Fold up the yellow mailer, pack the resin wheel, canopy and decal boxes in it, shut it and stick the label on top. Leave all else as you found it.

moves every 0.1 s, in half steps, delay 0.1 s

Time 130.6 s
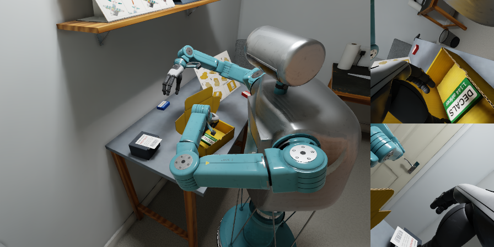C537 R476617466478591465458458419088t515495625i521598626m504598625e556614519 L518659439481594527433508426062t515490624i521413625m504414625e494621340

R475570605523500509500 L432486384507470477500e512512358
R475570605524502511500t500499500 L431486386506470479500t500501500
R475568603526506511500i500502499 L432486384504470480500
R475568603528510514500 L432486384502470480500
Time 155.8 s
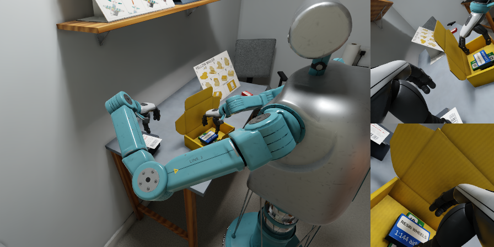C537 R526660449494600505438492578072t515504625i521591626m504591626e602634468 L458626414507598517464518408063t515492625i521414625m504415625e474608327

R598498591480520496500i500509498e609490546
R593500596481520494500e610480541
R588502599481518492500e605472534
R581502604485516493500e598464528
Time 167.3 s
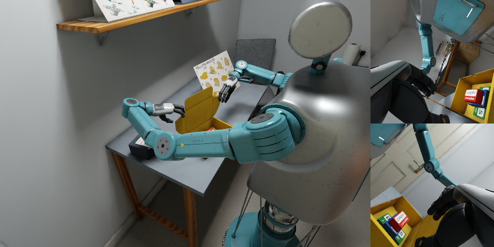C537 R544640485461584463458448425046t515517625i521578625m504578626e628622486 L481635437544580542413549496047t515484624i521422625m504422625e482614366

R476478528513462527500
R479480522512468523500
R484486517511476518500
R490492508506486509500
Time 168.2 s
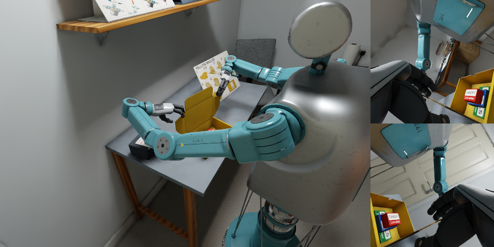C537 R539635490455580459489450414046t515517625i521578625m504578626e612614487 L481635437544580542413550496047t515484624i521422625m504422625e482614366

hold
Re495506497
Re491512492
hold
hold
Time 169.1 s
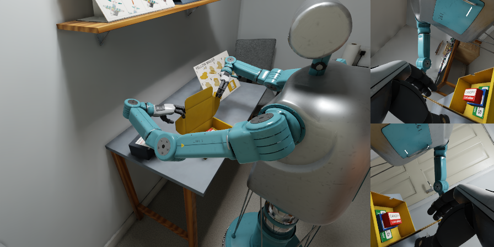C537 R537639488455580459489450414046t515517625i521578625m504578626e610617485 L484639438544580542413550496047t515484624i521422625m504422625e483617366

R480540476500502500500 L525538517500498500500
R487526483500516500500 L518524510500484500500e504530468
R496508489500530500500 L510510502500468500500
R504498491494538499500 L509498494499462494500
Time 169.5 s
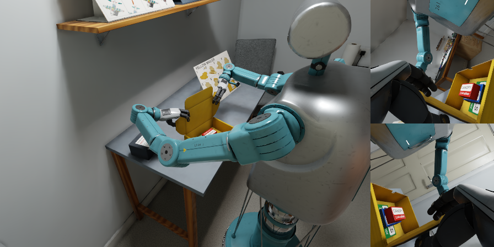C537 R534645485453580463482450415046t515517625i521578625m504578626e611622482 L487645441540580545414550489047t515484624i521422625m504422625e485621364

R508496489490538498500 L510496492496462489500
R508498491486538497500 L510498492496462487500
R508498491486538497500m500500499 L510498492497462485500
R506498489486536499500 L512498492499464485500
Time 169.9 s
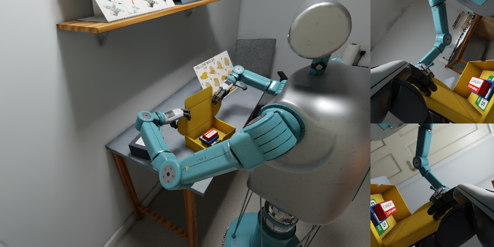C537 R535644483445579472459445427047t514516625i521578625m505578626e626630480 L489644440532579553425555464047t514484624i521422625m504422625e486630349

R505498487484536501500t502499499m499500499 L511498494499464485500m499501500
R505498487484538501500m499500500 L511498496499464484500
R503498486485538503500t503500500 L513498496501462484500t503499500
R501500486487538504500t504501500 L515500497503462486500t504499501
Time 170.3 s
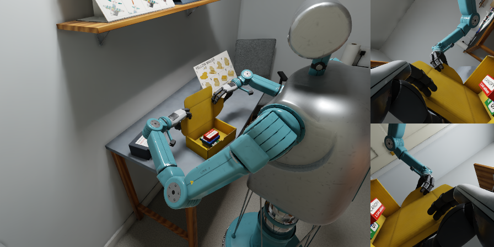C537 R536643480439576479441439448048t513515624i521578625m505578625e638636474 L491644439525576560443561445048t513485624i521422625m504422625e490636337

R499500485487538504500 L516500499502462488500e521514447
R497500483491538502500t505502500m499501500 L516500501502462492500t505498501
R495502483496538501500t505502501 L520502504501460496500t505498500
R490502478498540502500t506502501m499502501e525516468 L525504509500460498500t505498500m500500501
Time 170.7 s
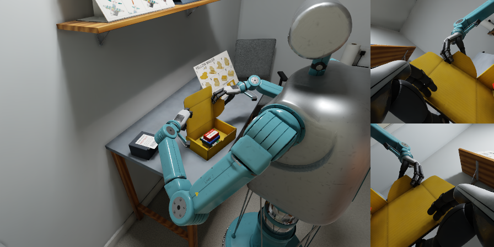C537 R536643478433574492430435470047t514515624i521578625m504577625e648639468 L494643439512574566466565433047t514484625i521422625m504423625e494639326

R485502473500538502500m499502501e506534452 L528502512502464498500t505499500m500499501e544534493
R479502471500530502500 L531502518502470498500e562550515
R477502473498524500500m499503501 L528502522500476498500
R483502482498514500500 L517502516500486500500
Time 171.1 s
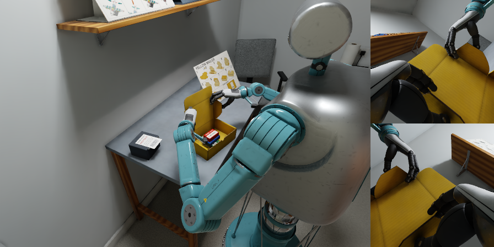C537 R533643473433573509426433488046t516516625i521578625m503576625e650645460 L499643442496573568484567427047t516484625i521422625m504423626e503645324

R493502494500502500500t503499500i500501500m500504501 L505502505500498500500t503500500i500498500m500497500
R504502509500482498500 L493502496500516500500
R512502521500468498500i500501500m501504500e525444578 L480502490498532502500t502500499i500499500
R518500530500460498500t501498500i500502500m501504500e516444571 L469502483498540502500t502502499i500498500m500498499e425440489
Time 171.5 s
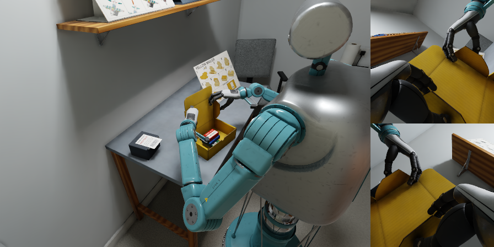C537 R532643472433574505426434485050t517514625i521578625m503580626e648646459 L500643442499573568480567428049t517485625i521421625m504421626e504646325

R518496530500458500500m501501499 L467496481498542500500t500502500i500499500m500499500e461470511
R519488526500456500500t499497499i500503500m500501499 L471486482500544500500t500504500i500497500m500497500
R520480524502456500500t499498500m500500499 L477480483500546500500t499503500i500498500m500499500
R522474523502462500500t498498500i500503500m500501500 L476474479500540502500t498503500i500497500m500498500
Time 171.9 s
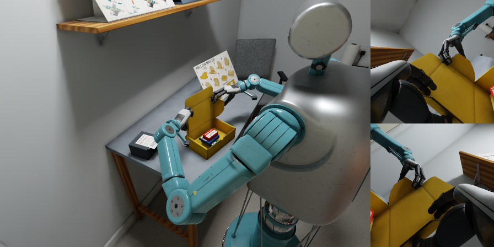C537 R537641478435574485434434463055t518512624i521581625m504583625e648637471 L494641438519574564458565437055t518488624i521419625m504418625e493637326

R528470522502470498500 L475470472500530502500t498501500
R539464520500482498500 L477464463500518502500
R545462519t499500500 L478462457m500499500
R534474513500498500500 L486472469
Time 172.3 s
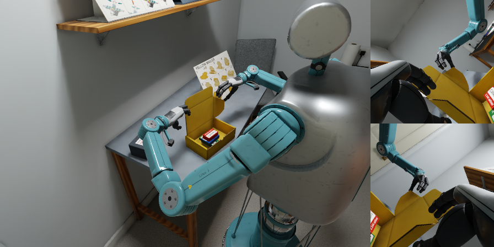C537 R544634482438574474442435450058t516510624i521583625m504583625e645633476 L489634431530574560446565446058t516490624i521417625m504417625e488632330

R513490505 L495490487
L498500500
hold
hold
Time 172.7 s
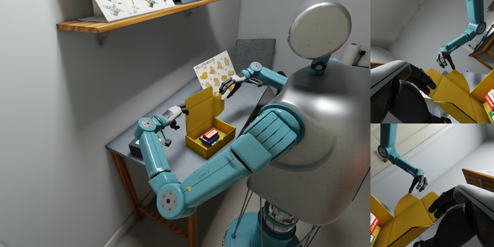C537 R547632483438574474443435450058t515510624i521583625m504583625e647631477 L488632428530575559446565446058t516490624i521417625m504417625e487631327

B493500499
R500500500 B479499497
B466498496
B462498495
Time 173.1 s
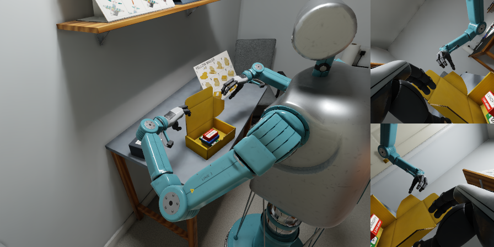C537 R553632478438574474442435450058t515510624i521583625m504583625e654631471 L494632424531575559446565446058t516490624i521417625m504417625e492631322

B470499496
B486500498
hold
hold
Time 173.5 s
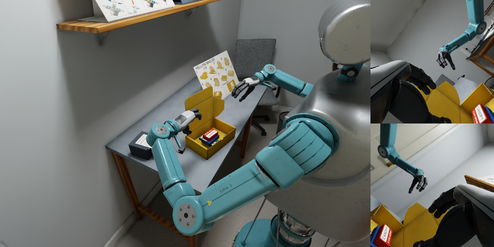C537 R561632472438574475442435451058t515510624i521583625m504583625e661631465 L501632418531575559445565447058t516490624i521417625m504417625e498631317

hold
hold
hold
hold
